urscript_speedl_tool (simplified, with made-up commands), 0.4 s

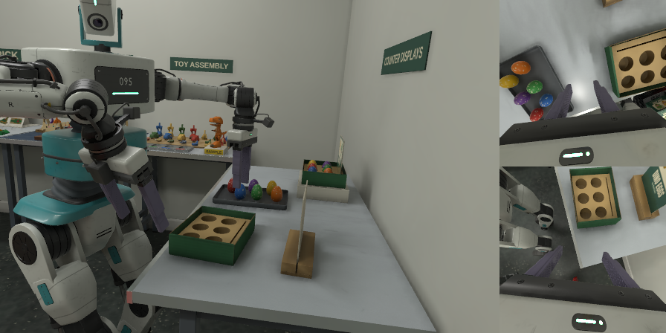R -205 280 664, 21 91 37, 87 0 -50, 100. L -11 306 1050, 0 100 -1, -38 -1 -93, 54. Base. Camera 1200, 1 24 97, 100 -5 0

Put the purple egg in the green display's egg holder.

right: speedl(in_tool([0.000, 0.000, 0.000, 0.00, 0.00, 0.00]), a=5)
right: rq_move(56)
left: speedl(in_tool([-0.041, -0.230, 0.001, 0.00, 0.00, 0.16]), a=5)
left: rq_move(148)
set_base([0.000, 0.000, 0.000])
